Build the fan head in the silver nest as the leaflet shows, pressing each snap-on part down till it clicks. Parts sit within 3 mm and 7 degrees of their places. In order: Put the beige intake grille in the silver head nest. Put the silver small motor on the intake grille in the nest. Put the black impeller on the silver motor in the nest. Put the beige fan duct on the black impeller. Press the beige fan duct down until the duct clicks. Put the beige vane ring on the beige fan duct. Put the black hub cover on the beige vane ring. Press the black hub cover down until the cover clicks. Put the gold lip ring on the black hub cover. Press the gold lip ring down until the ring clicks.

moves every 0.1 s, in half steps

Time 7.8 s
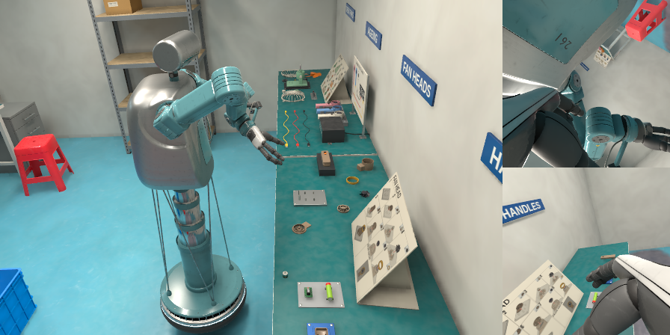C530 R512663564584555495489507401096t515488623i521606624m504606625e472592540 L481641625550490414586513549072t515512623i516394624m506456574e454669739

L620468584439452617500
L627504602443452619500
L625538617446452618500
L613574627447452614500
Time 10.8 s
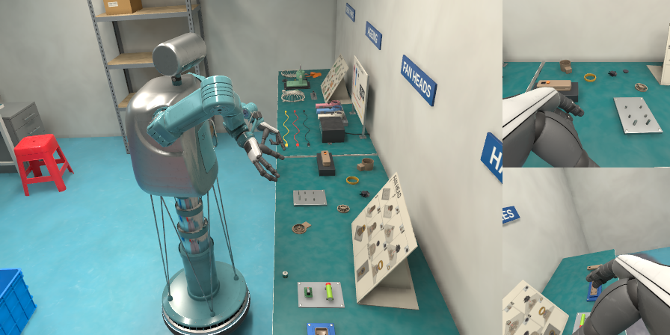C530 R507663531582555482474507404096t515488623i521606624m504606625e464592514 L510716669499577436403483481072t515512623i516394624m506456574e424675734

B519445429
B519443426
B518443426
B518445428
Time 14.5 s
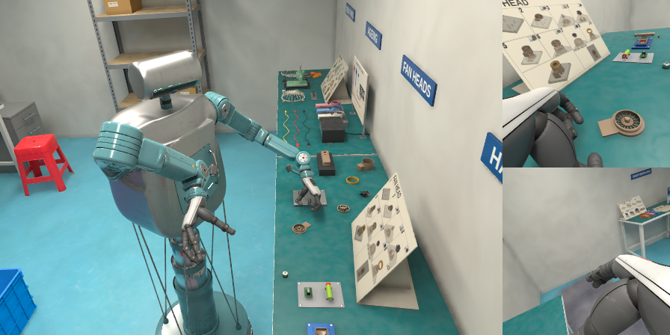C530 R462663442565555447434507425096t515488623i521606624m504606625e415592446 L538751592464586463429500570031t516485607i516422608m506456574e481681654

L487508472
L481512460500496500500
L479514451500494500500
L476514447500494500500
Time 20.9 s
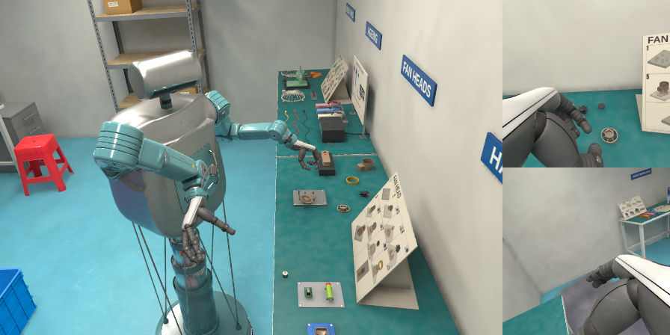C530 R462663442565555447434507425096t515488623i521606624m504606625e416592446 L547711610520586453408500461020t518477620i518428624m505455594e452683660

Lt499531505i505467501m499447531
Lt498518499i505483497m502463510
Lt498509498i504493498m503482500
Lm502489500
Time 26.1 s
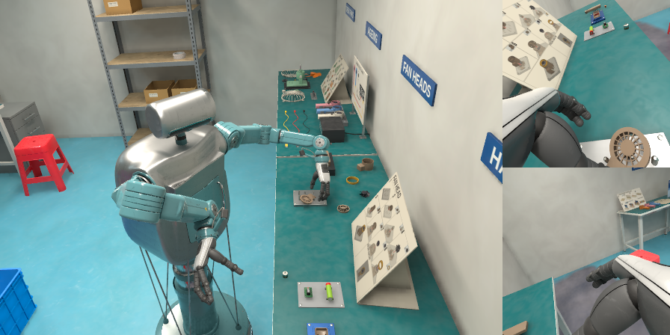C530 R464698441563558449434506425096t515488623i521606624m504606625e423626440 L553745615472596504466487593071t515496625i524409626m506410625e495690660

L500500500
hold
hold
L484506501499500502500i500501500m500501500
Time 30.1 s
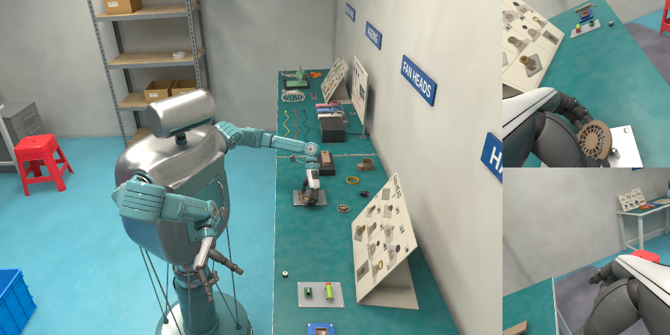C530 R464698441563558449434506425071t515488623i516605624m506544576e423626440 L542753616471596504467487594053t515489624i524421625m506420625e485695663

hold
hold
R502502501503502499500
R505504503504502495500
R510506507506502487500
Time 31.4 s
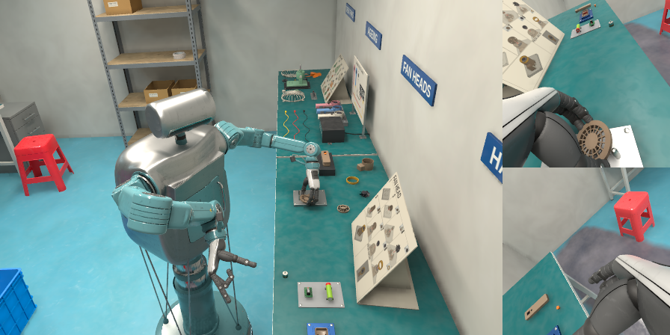C530 R475703448579538452439553442072t515488623i516606624m506543575e427634438 L542753616471596504467487594053t515489624i524421625m506420625e485695663

R535524529535520452500e510532492
R535524534540522450500e509536491
R533528537545524450500e509538491
R533528539549526450500e506540492
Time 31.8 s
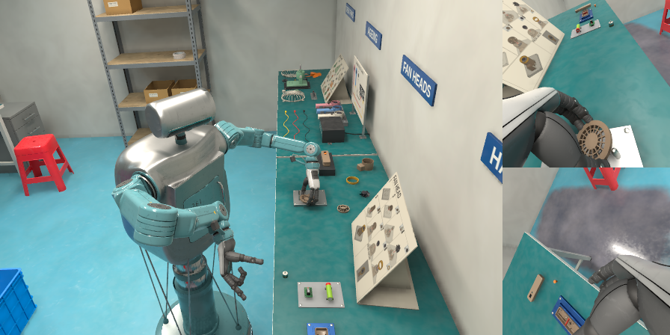C530 R482708455582524447456585471072t515488623i516606624m506543575e429641437 L542753616471596504467487594053t515489624i524421625m506420625e485695663

R536530541554530450500e509542495
R535530543558534450500e507542494
R533530548562536451500e504546491
R534530551566538453500e502550490
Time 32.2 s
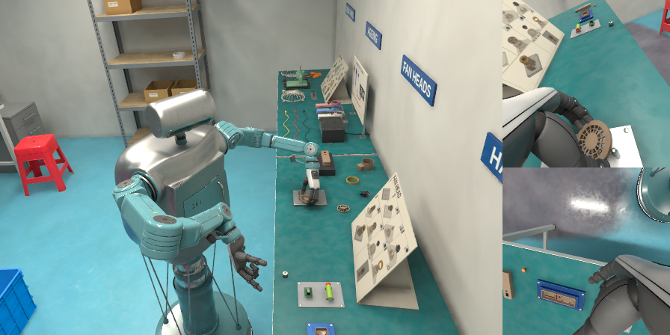C530 R489714462576519438485598511072t515488623i516606624m506543575e431651435 L542753616471596504467487594053t515489624i524421625m506420625e485695663

R536530552571538456500e502550496
R534530555575540457500e500550496
R533526557579542462500e497552497
R534524560582542465500e496556498
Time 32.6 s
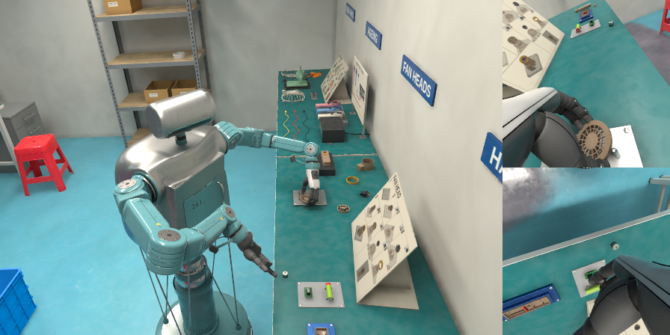C530 R496721475562535429529573562072t515488623i516606624m506543575e432661435 L542753616471596504467487594053t515489624i524421625m506420625e485695663

R534520560583542468500e494556499
R533516562585542473500e491556500
R532512559588542477500e488554501
R533508557589540479500e488554503
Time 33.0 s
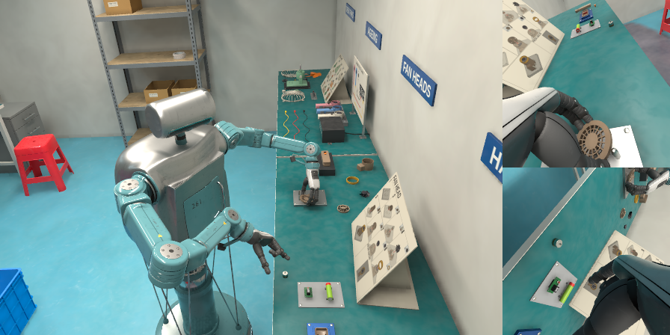C530 R503726488550564442562519576072t515488623i516606624m506543575e431673435 L542753616471596504467487594053t515489624i524421625m506420625e485695663

R532502554590538482500e485556504
R529498551588538486500e483554503
R527494546587536487500e482552505
R527490541588532490500e479552508
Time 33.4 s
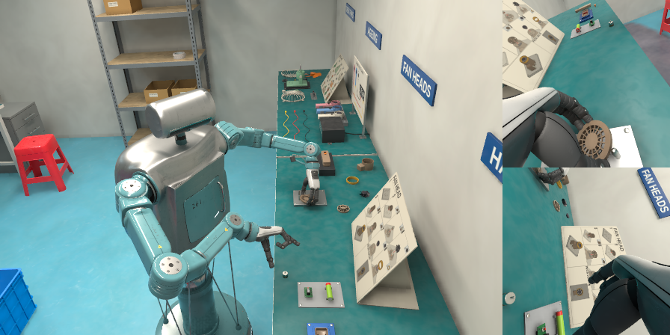C530 R508727499547584473579474556072t515488623i516606624m506543575e428684437 L542753616471596504467487594053t515489624i524421625m506420625e485695663

R524486533587530492500e476552509
R522484528584528495500e476548509
R520484523580526497500e477546511
R518484517578522498500e477544511
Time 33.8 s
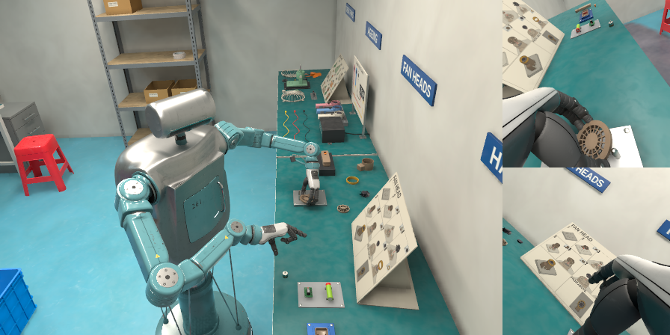C530 R514723508550584522585448506072t515488623i516606624m506543575e424694439 L542753616471596504467487594053t515489624i524421625m506420625e485695663

R515486511575520499500e474544512
R511486505572518500500e474540512
R510486502568518501500e476536513
R507490499565516501500e476536513
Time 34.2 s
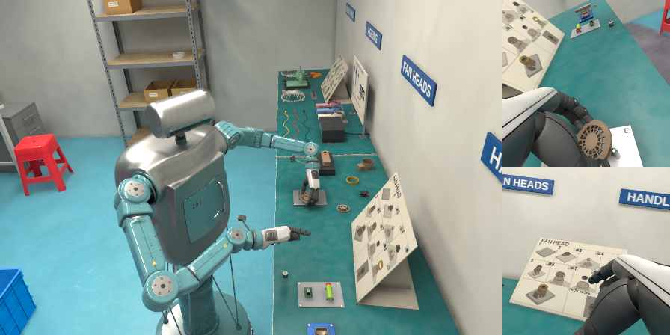C530 R517719511555564554584455468072t515488623i516606624m506543575e419702441 L542753616471596504467487594053t515489624i524421625m506420625e485695663

R507492494560512503500e476534513
R504494491556510504500e476530513
R502496490551510504500e476526513
R501498489548508505500e479524512
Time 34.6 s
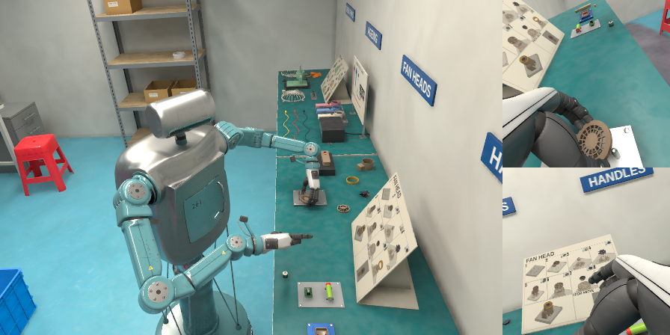C530 R518717510558542570581473449072t515488623i516606624m506543575e414708444 L542753616471596504467487594053t515489624i524421625m506420625e485695663

R499500488545506503500e480522510
R498502490539506502500e482520510
R498502490533506504500e484516510
R498502490529504504500e485514509
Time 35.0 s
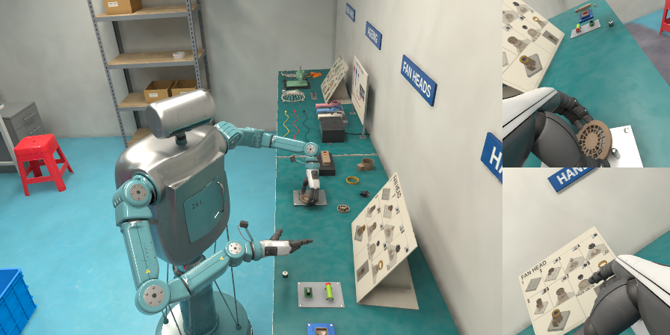C530 R518716508561521577579492440072t515488623i516606624m506543575e410712445 L542753616471596504467487594053t515489624i524421625m506420625e485695663

R498502490525504503500e488512508
R499504493523504502500e490510507
R498502495517502501500
R500502496513500501500
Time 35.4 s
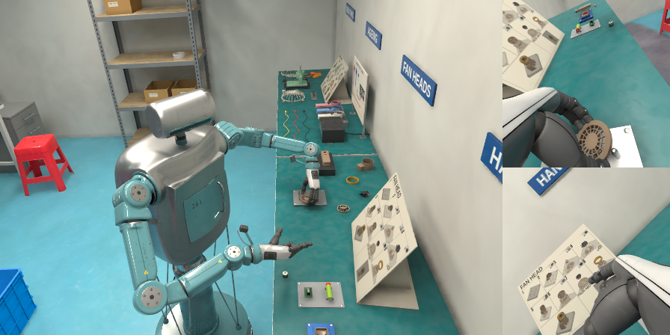C530 R518716507562507578578506438072t515488623i516606624m506543575e408714447 L542753616471596504467487594053t515489624i524421625m506420625e485695663

R500502496
hold
hold
Rt500503501i500497501 L500492500
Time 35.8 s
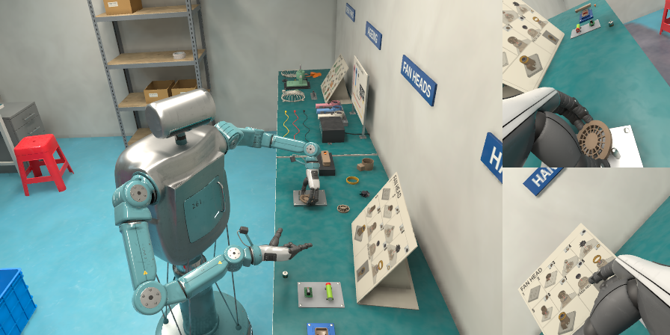C530 R518716506562505578578508438071t515488623i516605624m506543575e407715447 L542753616471596504467487594053t515489624i524421625m506420625e485695663

Rt500508501i500492501 L500480500
Rt500511501i500489501 L500466496
Rt500512501i500488500 L499456493499500502500
Rt500510497i500487491 L500460487498498508500
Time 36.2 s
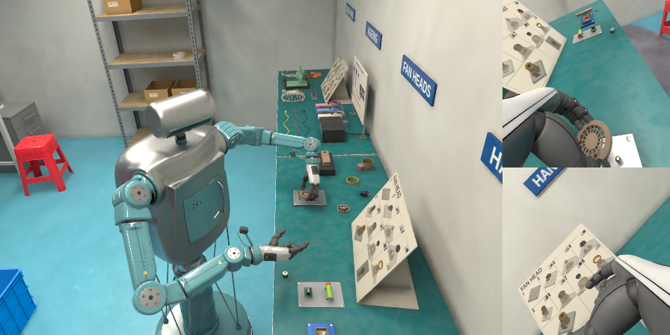C530 R518716506562505578578508438054t515499625i516593625m506543575e407715447 L542747616471596503468487594053t515489624i524421625m506420625e485693664

R500500500502500501500t500510491i500487485 L500470480499492517500
Rt500512484i500490484 L503478470498488528500e541472492
Rt500509485i500497492 L502484463498486534500
Rt500505491i500499496 L501486459498484534500
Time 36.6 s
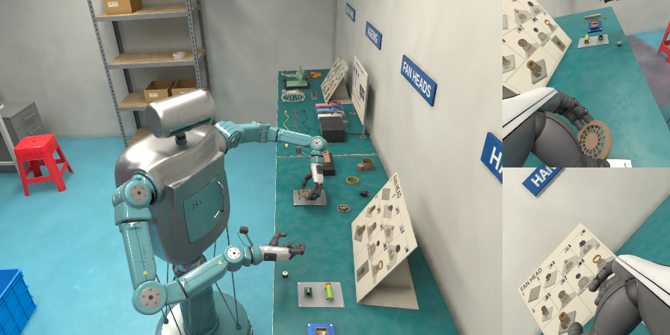C530 R518716506562505578578509438032t516514611i516579609m506543575e407715447 L541741610454589500464482591053t515489624i524421625m506420625e493688662

Rt499502499i500499500m500500499 L500488458498484534500
Rt500503501i501496499m500500497 L500488456497484536500
Rt500500499i500500499m500501500 L500488456495484535500
Ri500501499m500500501 L500490456496482533500
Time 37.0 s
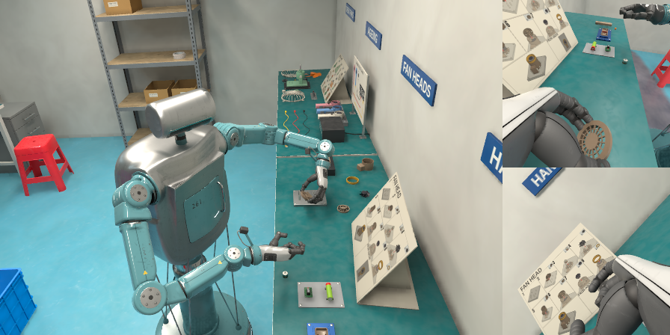C530 R518716506562505578578509438028t516517609i516576608m506544573e407715447 L540738600433574491459474587053t515489624i524421625m506420625e501689657

L498490457498484534500
L498490457498484534500t500484499i498510499m501508499
L499490455498484534500
L498492457497484536500
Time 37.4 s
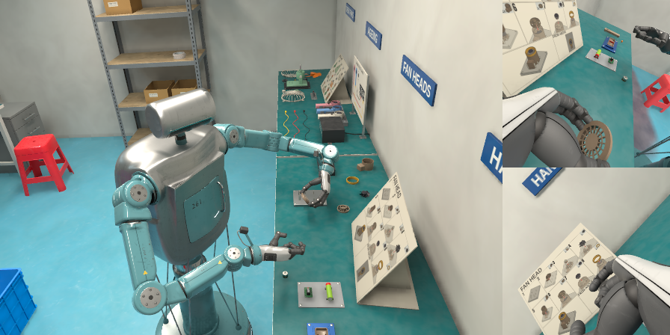C530 R518716506562505578578509438031t516515607i516578607m506543574e407715447 L539735589417552480457463582053t515489624i523421625m507421625e505694650

L498492457497484536500
L496492456498484534500
R499500502 L496490456498484534500
R503504508 L496490456498484534500
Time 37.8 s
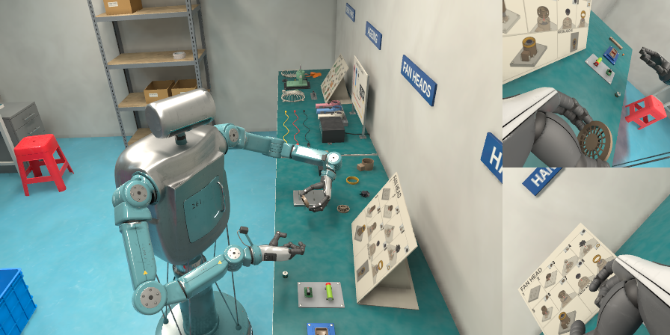C530 R517716506562505578578509438031t516515607i516578607m506543574e407715447 L538732581410532470458455579053t514490624i523421625m507421625e507700644

R508508517 L498490457498484534500
R509510519e507520523 L496492456497484536500t501482498i499508499m500507499
R508510521e505522527 L493492457497484536500
R510510522e505522527 L493492457498484534500
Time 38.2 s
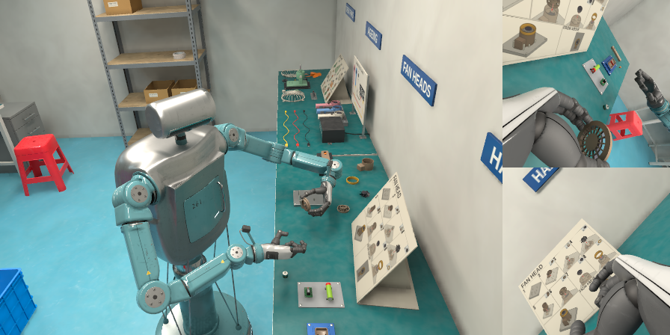C530 R519718510562505578578509438031t516515607i516578607m506543574e409718451 L537730571409507459462446575053t514489624i523421625m507421625e507704639

R510510522 L495490458498484534500
R510510520 L493492457497484536500
R509512519 L493490457497484536500
R508512521e504520530 L492490455498484534500
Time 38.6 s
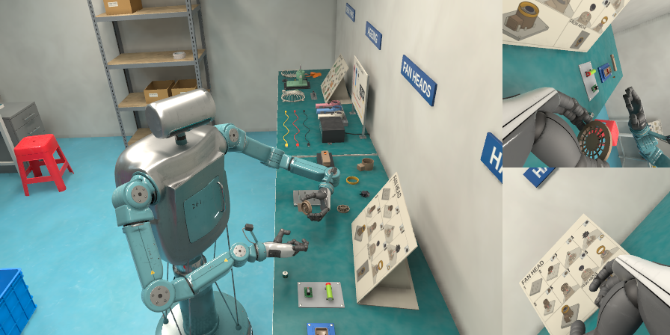C530 R521721515562505578578509438031t516515607i516578607m506543574e411721456 L536726561417481448470437572053t514489624i523421625m507421626e505709636

R510510522e503522532 L493490457498484534500
R510510520 L491492456497482536500
R510510522 L491490456497482536500
R508512521 L491490456498484534500t502483498
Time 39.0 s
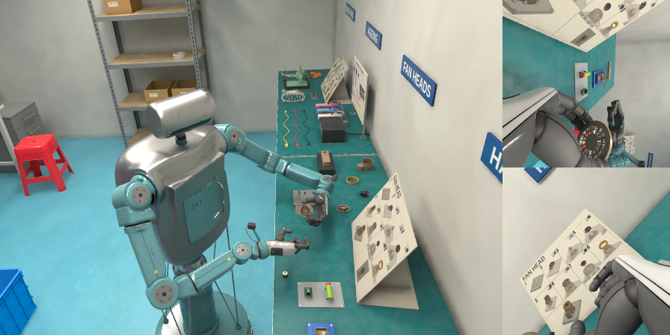C530 R523723519562505578578509438031t516515607i516578607m506543574e412725462 L535723551431460440478432570053t514489624i523421625m507421626e502713635

R508510521 L491490456498484534500
R510510520 L492490459498486534500
R510510520 L493490464497486530500
R509510519500502500500 L494494471499490522500
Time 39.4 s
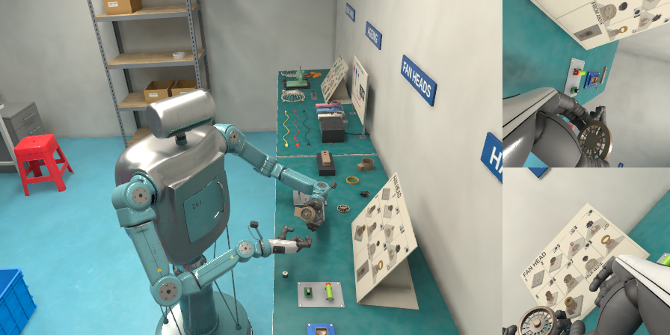C530 R525725524562505578578509438031t516515607i516578607m506543574e414727467 L534721542448445434487430570053t515489624i523421625m507421626e497717634

R508510517 L496496480500492515500
L498498490
R503502503
L500500500500500500500
R499500502
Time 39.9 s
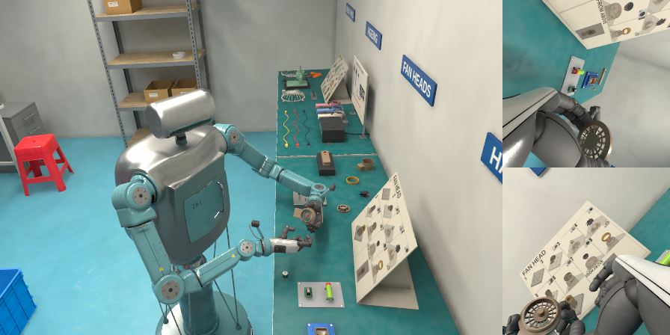C530 R526726525563505578577509437031t516515607i516578607m506543574e414728470 L534720540453442433489429569053t515489624i523421625m507421626e496718634

R499498502
R504490511
R510478522499498502500
R515468534
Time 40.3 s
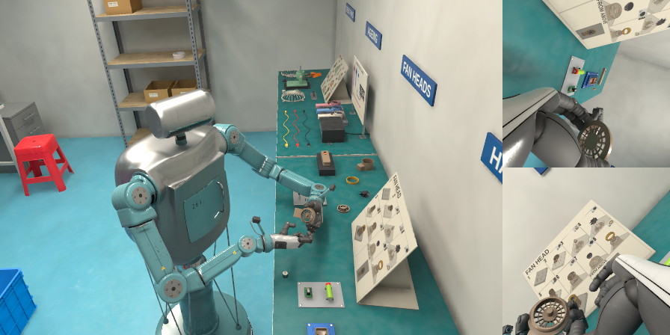C530 R528723529562506578578509438031t516515607i516578607m506543574e416728471 L534720540453442433489429569053t515489624i523421625m507421626e496718634

R517464539497500501500
R517468539497500501500
R515478534
R514490526
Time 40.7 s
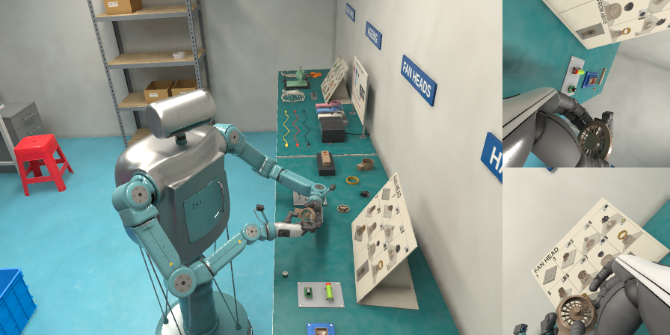C530 R531718536562507578578509438031t516515607i516578607m506543574e424726474 L534720540453442433489429569053t515489624i523421625m507421626e496718634

R512498521
R512504517e515496511
R509504515e511496509 Lt502483498i500509499m499508498
R505504509e506498507
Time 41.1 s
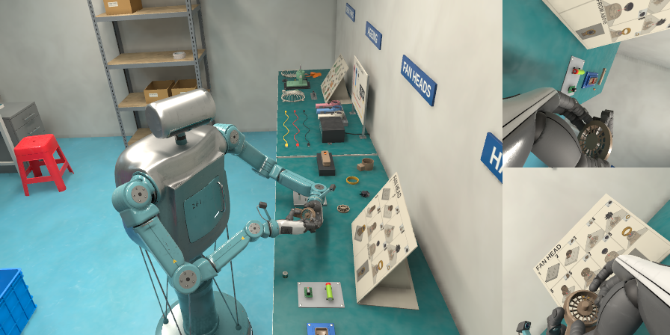C530 R533718540562507578578509438031t516515607i516578607m506543574e426726477 L534720540453442433489429569053t515489624i524421625m506421625e496718634

Re503500503
hold
Ri500500501
Rt500503499i500497500
Rt501505499i501495500
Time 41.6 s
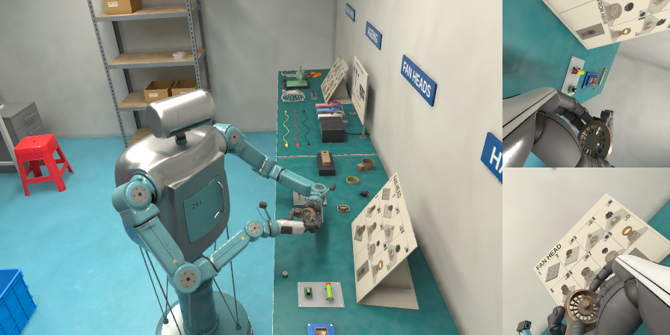C530 R533718540562507578578509438030t516516607i516578608m506543574e427726477 L534720541453442433489429569053t515489624i524421625m506421625e496718634

R502500501i500501500
Rt500501500i500499500
Rt500503500i500496499m500500498
Rt500503500i501494499m500500497
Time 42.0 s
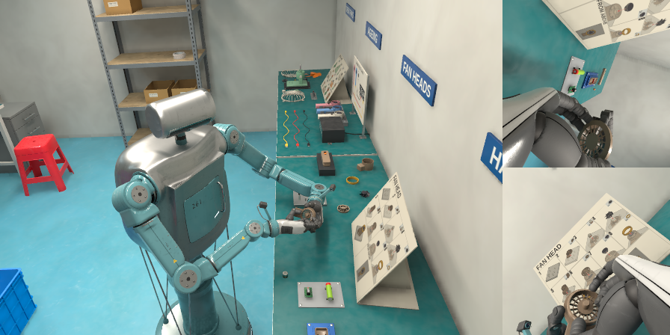C530 R534718540562507578578509438028t516518607i516577608m506543574e427726477 L534720541453442433489429569053t516489624i524421625m506421625e496718634

R500500500t500504499m500500497
Rt500505499i501494499m500500497
Rt500506499m500500497
Rt500507498i501493498m500500497
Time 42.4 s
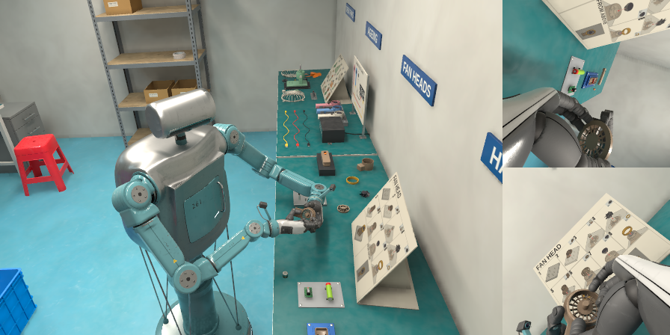C530 R533718540562507578578509438028t516518607i517577608m506544570e427726477 L534720541453442433489429569053t516489624i524421625m506421625e496718634

Ri501492498m500500497
Lt500487499i499506499m500505499
Rt500508498m500500497 Lt500496500i500502500m500502500
Lt500501500i500499500m500499500
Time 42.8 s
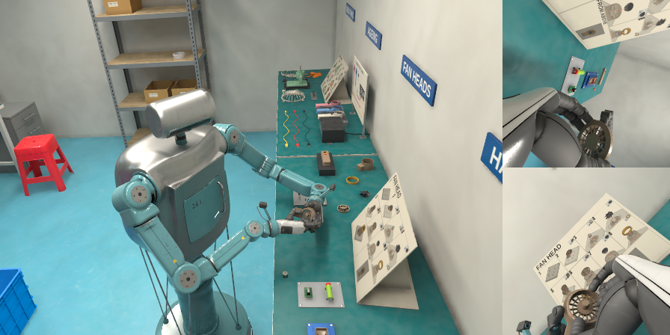C530 R533718540562507578578509438027t517518607i517577608m506544567e427726477 L534720541453442433489429569054t516489624i524421625m506421625e496718634

Rm500500497 Lt500501500i500499500m500499500
Lt500501500i500498500m500498500
Lt500502500i500498500m500498500
Rm500501499 Lt500505500i500493500m500493500
